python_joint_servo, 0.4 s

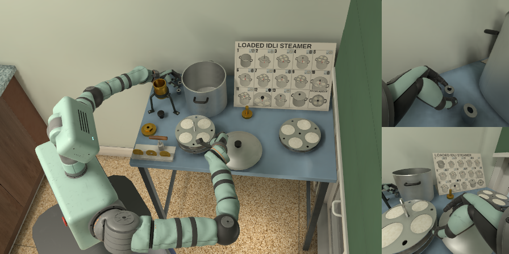R joints 71 43 -70 96 61 -36 94, 542 37 122, -12 70 -71, 98 18 2, 28, tips 12 11 105, 13 67 105, 5 37 62. L joints 40 58 -35 44 135 -30 5, 635 491 17, 43 -63 -65, -83 -56 0, 19, tips 13 -18 104, 12 -61 105, 5 -36 63. Torso joints 249. Base. Camera 99 -801 1412, 25 57 -78, 85 -52 -12
right.servo_j([1.233, 0.750, -1.217, 1.681, 1.065, -0.620, 1.643])
right.gripper.move(0.028)
right.move_thumb(0.012, 0.011, 0.105)
right.move_index(0.013, 0.067, 0.105)
right.move_middle(0.005, 0.037, 0.062)
left.servo_j([0.693, 1.006, -0.609, 0.777, 2.357, -0.528, 0.081])
left.gripper.move(0.019)
left.move_thumb(0.013, -0.018, 0.104)
left.move_index(0.012, -0.061, 0.105)
left.move_middle(0.005, -0.036, 0.063)
torso.move(0.249)
base.move(0.000, 0.000, 0.000)

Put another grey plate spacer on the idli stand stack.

right.move_thumb(0.013, 0.011, 0.105)
right.move_index(0.013, 0.068, 0.105)
right.move_middle(0.005, 0.037, 0.063)
left.servo_j([0.693, 1.007, -0.610, 0.778, 2.357, -0.528, 0.082])
left.gripper.move(0.009)
left.move_thumb(0.013, -0.025, 0.103)
left.move_index(0.013, -0.053, 0.104)
left.move_middle(0.005, -0.036, 0.061)
